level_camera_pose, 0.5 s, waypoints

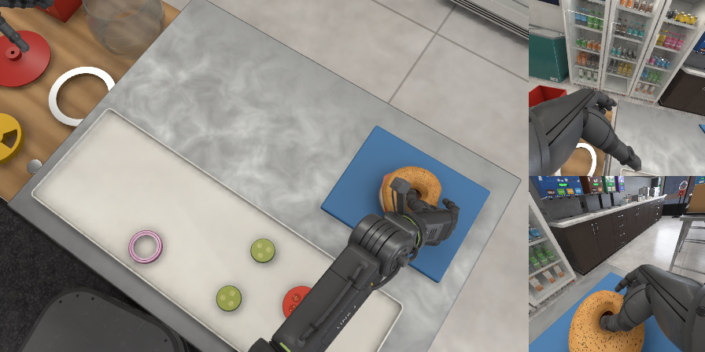R 269 824 265, 12 70 71, 96 9 -26, 30, tips 12 10 105, 13 69 106, 5 37 62, -8 34 55, -18 33 50. L -366 647 501, 75 63 -21, -19 -10 -98, 81, tips 13 10 103, 18 -89 104, 3 -89 105, -11 -90 102, -24 -88 86. Base. Camera 1765, -1 94 35, 100 1 0
R567706316512570571596509474030t500500500i500500500m500500500r500500500l500500500 L409662375575563479481490402081t500500500i500500500m500500500r500500500l500500500 B500500500

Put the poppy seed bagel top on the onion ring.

R565691304512570570596509474047t500489500i500512500m500500499 L408662375575563479481490402081 B501499500
